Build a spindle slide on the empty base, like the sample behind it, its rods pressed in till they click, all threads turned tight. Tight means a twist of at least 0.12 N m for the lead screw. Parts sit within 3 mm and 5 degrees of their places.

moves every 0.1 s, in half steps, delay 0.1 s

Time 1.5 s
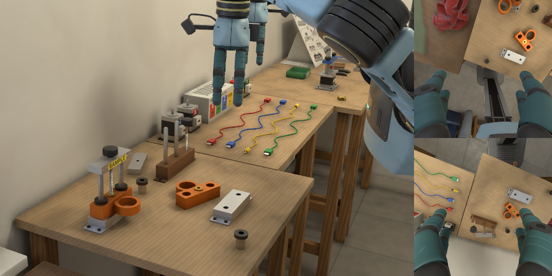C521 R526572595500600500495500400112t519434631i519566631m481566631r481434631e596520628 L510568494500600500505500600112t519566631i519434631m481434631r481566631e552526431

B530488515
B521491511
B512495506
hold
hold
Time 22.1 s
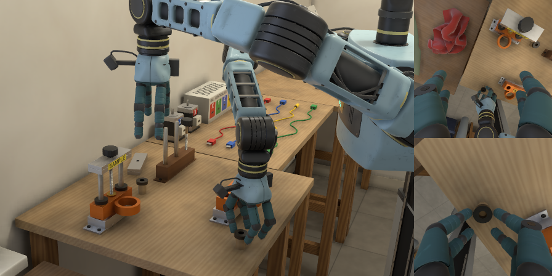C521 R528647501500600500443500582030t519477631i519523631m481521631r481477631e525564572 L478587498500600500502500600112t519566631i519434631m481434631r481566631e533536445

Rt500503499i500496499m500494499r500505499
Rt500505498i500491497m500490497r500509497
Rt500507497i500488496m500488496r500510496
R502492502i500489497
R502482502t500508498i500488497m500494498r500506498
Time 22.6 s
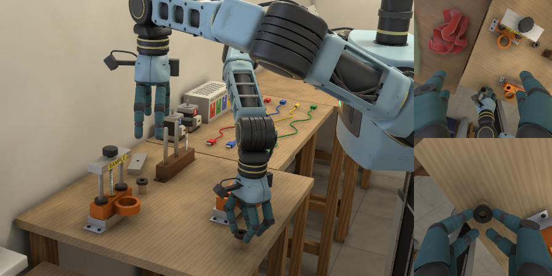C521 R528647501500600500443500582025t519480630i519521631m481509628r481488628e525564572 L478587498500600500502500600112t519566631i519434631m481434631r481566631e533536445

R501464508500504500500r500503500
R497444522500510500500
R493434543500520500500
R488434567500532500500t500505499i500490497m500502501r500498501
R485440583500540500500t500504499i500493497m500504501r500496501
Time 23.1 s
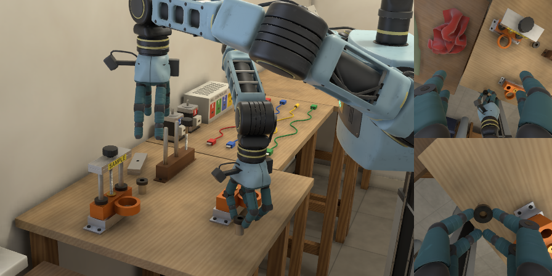C521 R527638506500600500450500587025t519480631i519521631m481507627r481491628e525558579 L478587498500600500502500600112t519566631i519434631m481434631r481566631e533536445

R486444593500546500500t500503499i500494498m500505502r500494501
R484444597500546500500t500502500i500496499m500505502r500494502
R484446597500548500500t500504499i500494499m500502501r500498501
R486462591502544498500t500507498i500489497m500496499r500504499
R487488577502538498500m500495498
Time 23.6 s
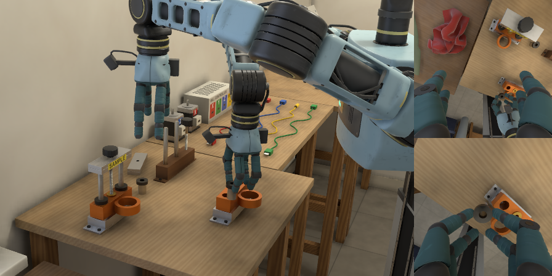C521 R524627524500600499479501598025t519480631i519521631m481511629r481486629e528551598 L478587498500600500502500600112t519566631i519434631m481434631r481566631e533536445

R492514557502526500500t500507498
R496530532502516500500t500506499i500491498m500499500r500501500
R499528514t500505499i500492498m500502501r500498501
R502518504t500503499i500494498m500504501r500496501
Ri500495499m500505502r500495502
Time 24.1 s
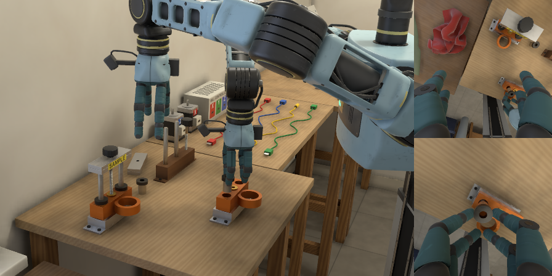C521 R522631531500600500491500600025t519480631i519521631m481509629r481488629e529553604 L478587498500600500502500600112t519566631i519434631m481434631r481566631e533536445

Rt500502500
Rm500503501r500497501
Rt500504499i500494498m500501500r500499500
R502500500t500503499i500496499m500501500r500499500
R500504500502500498500r500499500
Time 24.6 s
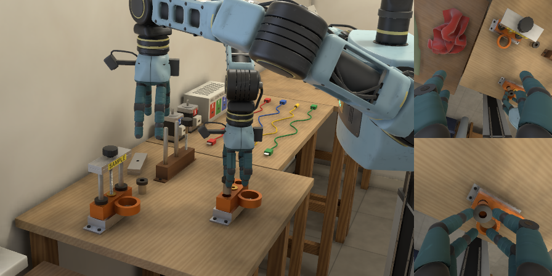C521 R522631531500600500491500600026t519479631i519521631m481513630r481484630e529553604 L478587498500600500502500600112t519566631i519434631m481434631r481566631e533536445

R500508500504500496500m500501500
R500512500
R500512500502500496500t500503499i500495498m500499500r500501499
R502512500t500504499i500494498r500502499
R502510500i500493498m500498499e497502490
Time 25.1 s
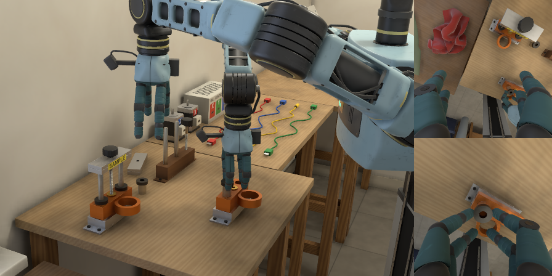C521 R522633531503600502491498600026t519479631i519521631m481513630r481484630e528554602 L478587498500600500502500600112t519566631i519434631m481434631r481566631e533536445

R502508500t500505499i500491498m500497499r500503499
Rm500497499r500503499
hold
Ri500492498m500499500r500501500
Rt500504499i500493498m500501500r500499500
Rt500503499i500495499m500502501r500497501
Rt500501500i500497500m500501501r500499501
Rt500501500i500499500m500499500r500501500
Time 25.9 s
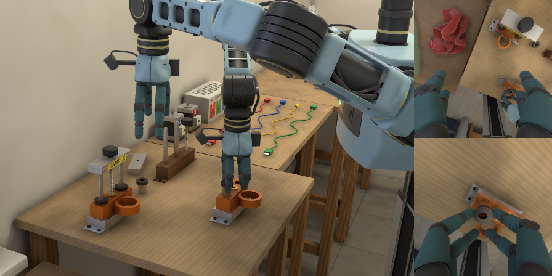C521 R522634531503600502491498600026t519480631i519521631m481511629r481485629e528554602 L478587498500600500502500600112t519566631i519434631m481434631r481566631e533536445

R502496502t500498500i500502500m500501500r500499500
R502486502500500502500t500496500i500504500m500504500r500497500
R502478502498500504500t500492500i500507500m500513501r500491501
R504472500t500494500i500505500m500513501r500490501
R504476500498500504500t500498500i500502500m500511501r500491501
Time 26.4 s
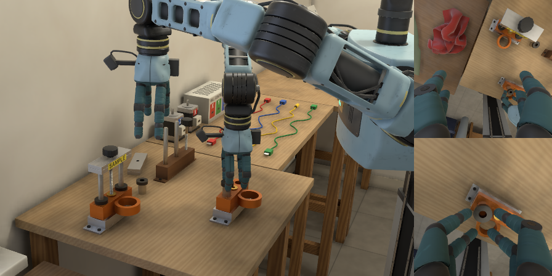C521 R522632531501600501491499600039t519473631i519527631m481520630r481479630e529552603 L478587498500600500502500600112t519566631i519434631m481434631r481566631e533535445

R504484500r500494501
Rm500504501
hold
hold
Rt500506500i500493500m500494500r500506500
Rt500512500i500487500m500487500r500512500
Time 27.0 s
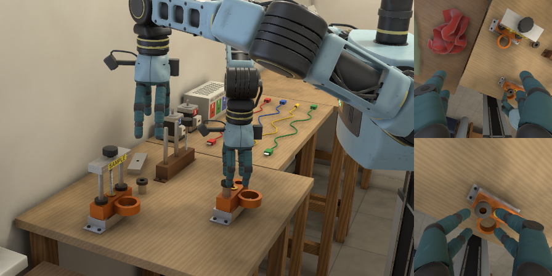C521 R522630531500600501491499600036t519474631i519526631m481526631r481475631e529551603 L478587498500600500502500600112t519566631i519434631m481434631r481566631e533536445

Rt500512500i500487500m500487500r500512500
Rt500507500i500493500m500494500r500506500
Rt500510496i500484494m500485494r500515494
Rt500504500i500496500m500496500r500504500
Rt500510496i500484493m500484493r500515494
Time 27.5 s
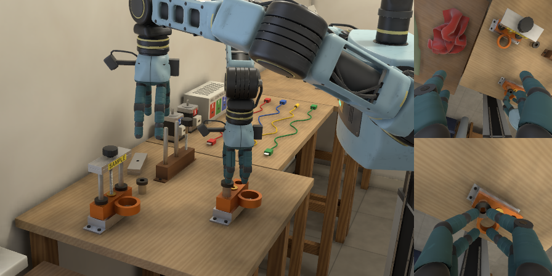C521 R522630531500600501491499600003t519490629i519508629m481508629r481491629e529551603 L478587498500600500502500600112t519566631i519434631m481434631r481566631e533535445

Rt500499502i500503502m500503502r500498503
R502500502t500507497i500488495m500488495r500511495
R502506502t500497502i500505503m500505503r500496503
R502514502i500505502m500504502r500496502
R502524500
R502532500
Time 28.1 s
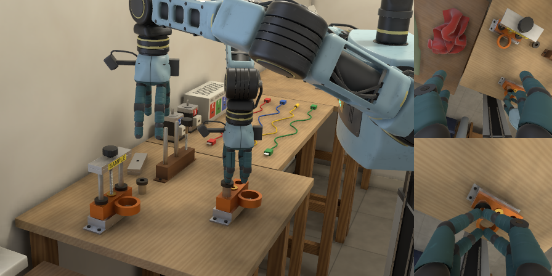C521 R522631531500600501491499600000t519491630i519507630m481509631r481491631e529552603 L478587498500600500502500600112t519566631i519434631m481434631r481566631e533535445

R502538502t500497501i500505502
R500542504i500507503m500501500
R500546506i500509504
R500556506i500510505
R496502502500500500500t500497501i500509504m500498499r500502499
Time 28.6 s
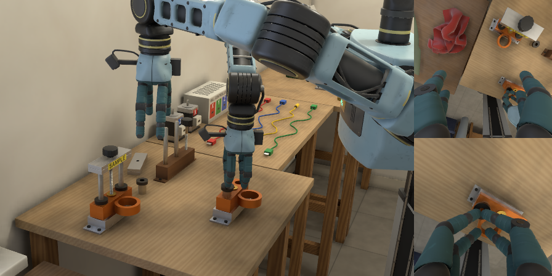C521 R522633531498600500491500600000t519490629i519505627m481511631r481489631e529553603 L479586498500600500502500600112t519566631i519434631m481434631r481566631e533536445

Rt500501500i500501502m500492497r500508497
R496500502t500505499i500495499m500487494r500513494
Rt500507498i500493498m500486493r500514493
hold
Ri500493498m500489495
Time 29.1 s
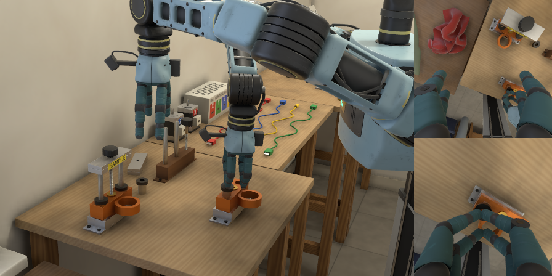C521 R522633530497600499491500600000t518492628i519504627m481506629r481494629e529553603 L478587498500600500502500600112t519566631i519434631m481434631r481566631e533536445

Rt500507497i500491496m500487493r500513493
R506506502t500497503i500508504m500505502r500495502
R506514502t500498501i500503502m500499500r500501500
R504524504t500503499i500496499m500492497r500508496
R504536506t500505497i500492497m500488494r500512494
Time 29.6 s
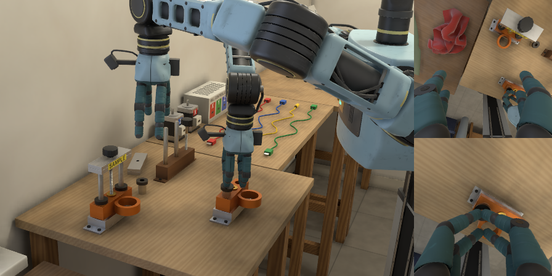C521 R522633531497600500491500600000t518491629i519504627m481507630r481493630e529553603 L478587498500600500502500600112t519566631i519434631m481434631r481566631e533535445

R504546506t500505498i500494498m500490495r500510495
R507554508i500494498m500489495r500512495
R507560510t500503500i500496500m500492496r500508496
R496502502500500500500t500504501i500495500m500491496r500509496
Rt500504501i500494500m500490495r500510495
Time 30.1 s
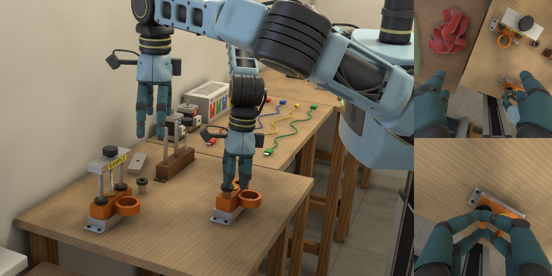C521 R522634530494600498491501600000t518492626i519503625m481506629r481494629e529553603 L479587498500600500502500600112t519566631i519434631m481434631r481566631e533536445

R496500502t500505501i500493499m500488494r500512494
Rt500506498i500491497m500487493r500513493
Rt501508497i500490495m500486492r500514492
R502504500i500489495m500485492r500515492
Rt500509496i500488494m500484491r500516491
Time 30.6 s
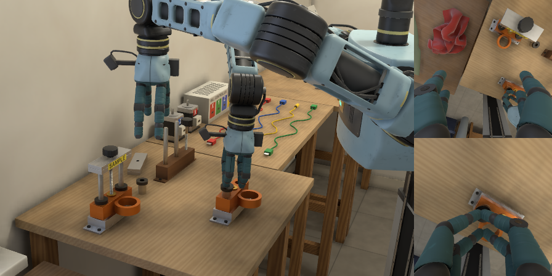C521 R521633530494600498491501600000t518492628i519503627m481505629r481495629e529553603 L478587498500600500502500600112t519566631i519434631m481434631r481566631e533536445

R502510502t500510496i500487493m500483491r500517490
R504520504t500508497i500489495m500486493r500514492
R504530504t500507498i500491496m500488494r500513494
R506540506t500506498i500492496m500489494r500511494
R507552508i500493498m500489495
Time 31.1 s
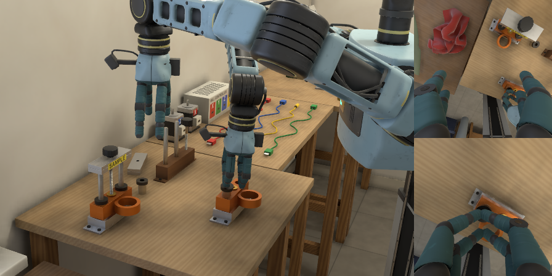C521 R521634530493600498491502600000t518492628i519503627m481506629r481494629e529553603 L479586498500600500502500600112t519566631i519434631m481434631r481566631e533535445

R507560508t500505499i500493498m500490495r500510495
R498502502500500500500t500508498i500488495m500485491r500516491
Rm500484491
R496500502
Ri500487494
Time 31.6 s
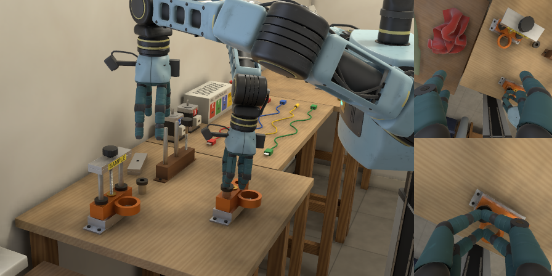C521 R521634530491600497491502600000t518492628i519503627m481505629r481494629e529553604 L478587498500600500502500600112t519566631i519434631m481434631r481566631e533536445

hold
Rt501508497i500489495m500486493r500514492
R500498502502500494500t500506498i500491496m500488494r500512494
R500492502503500490500t500505498i500493497m500490495r500510495
R502490506505500486500t500504499i500494498m500491496r500509496
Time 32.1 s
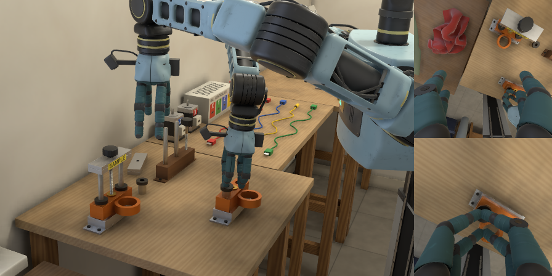C521 R521633530494600498491502600000t518492629i519503628m481505629r481494629e529554604 L478587498500600500502500600112t519566631i519434631m481434631r481566631e533536445

R507490510507500484500t500503499i500496499m500493497r500507497
R509498511t500497502i500508503m500506502r500495502
R507506508
R504510504
R502510504m500502501
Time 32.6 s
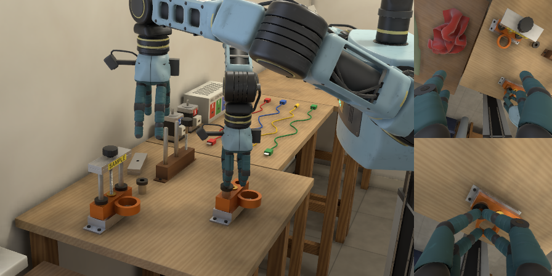C521 R522632532501600500491500600000t518490631i519506629m481510631r481490631e529554604 L478587498500600500502500600112t519566631i519434631m481434631r481566631e533535445

R502512504i500507503
R502514506i500508504r500499500
R502516506i500509504
R503518508i500510505
Rt500499501i500511505
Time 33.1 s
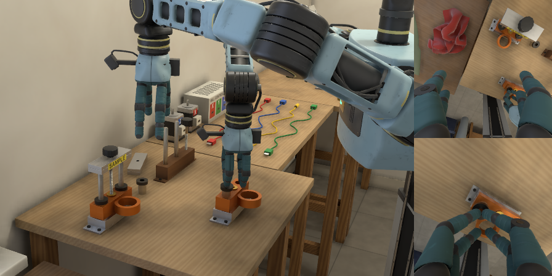C521 R522633532500600500491500600000t518490630i519506629m481511631r481489631e529554604 L478587498500600500502500600112t519566631i519434631m481434631r481566631e533535445

Ri500512505
Rt501498502i500513505
Rt501497502
R502516504t501495503i500512505
Ri500512505
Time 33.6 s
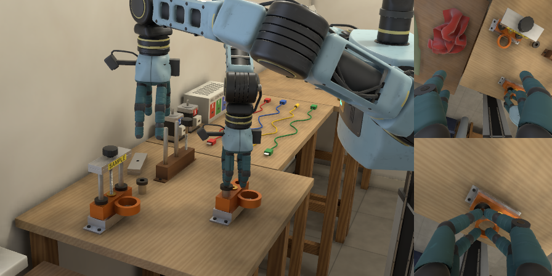C521 R522633532499600500491500600000t519493630i519509630m481511631r481489631e529554604 L478587498500600500502500600112t519566631i519434631m481434631r481566631e533536445

Rt500493503i500512504
Rt500492504i500512504
Rt500491504
Rt500490504i500511503
R502516500t500489504
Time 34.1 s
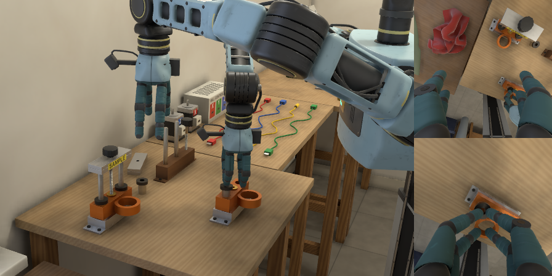C521 R522633532500600500491500600004t519493630i519513632m481511631r481489631e529554604 L478587498500600500502500600112t519566631i519434631m481434631r481566631e533536445

R502516496
R504516496t500490503i500496498
R504516496t500491503i500491497
R504520496
R502522498i500494498
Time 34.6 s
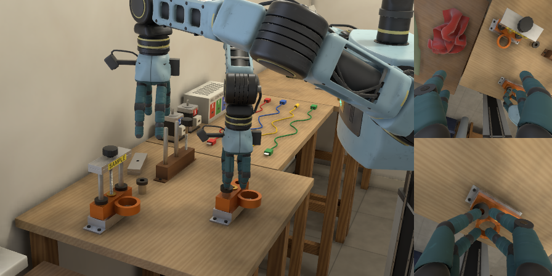C521 R522634532500600500491500600010t519490630i519516632m481511631r481489631e529555604 L478587499500600500502500600112t519566631i519434631m481434631r481566631e533536445

R502526498t500490504i500494498
R502530498t500489504i500493498
hold
Rt500488505i500492498
Rt500487505i500491497
R502528500i500490497
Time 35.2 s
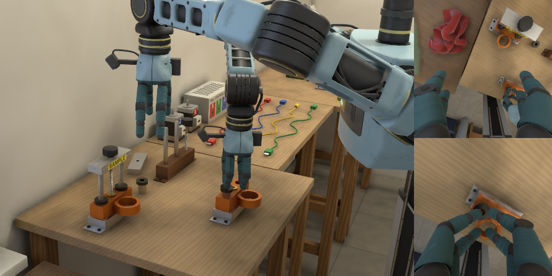C521 R522634532498600500491500600008t518491630i519515632m481511631r481489631e529555604 L478587499500600500502500600112t519566631i519434631m481434631r481566631e533536445

Rt501486505i500489497
Ri500489497
R502524500i500488497
R502516498t501486506i500488496
R502506498i500488496
R502498498t501486505i500489496
R502494498
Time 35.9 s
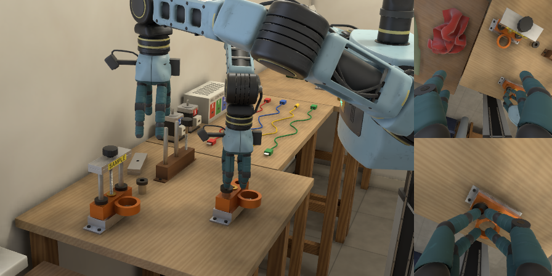C521 R522633532499600500491500600006t519487632i519509631m481511631r481489631e529555604 L478587499500600500502500600112t519566631i519434631m481434631r481566631e533536445

R504496496
Rt500494502i500501501
Rt499508498i500507503
Rt499512496i500508503
hold
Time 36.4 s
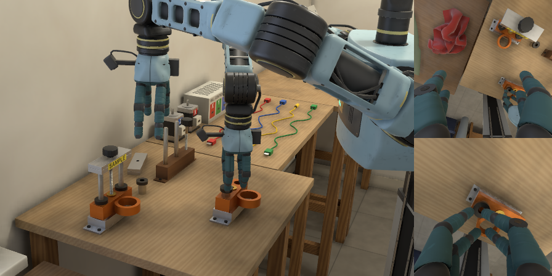C521 R522633531501600501491499600008t519484634i519508631m481511631r481489631e529554603 L478587498500600500502500600112t519566631i519434631m481434631r481566631e533535445

hold
Rt500502499
hold
R502498504t500498500i500504500m500503500r500497500
R503498512
R501498518
